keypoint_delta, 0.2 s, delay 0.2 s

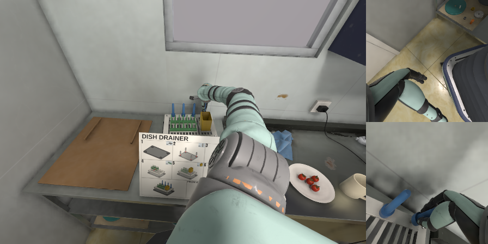R 151 556 764, 2 100 -1, 31 0 95, 9, tips 13 27 105, 18 49 106, 4 49 105. L -215 960 -278, 69 73 4, 73 -68 -11, 81, tips 13 10 103, 18 -89 104, 3 -90 105. Base. Head -58 41. Camera 1497, 2 66 75, 100 -2 0

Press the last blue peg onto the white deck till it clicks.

R502506500501500510495499492t501510497i499492497m500497499 L500500500t500500500
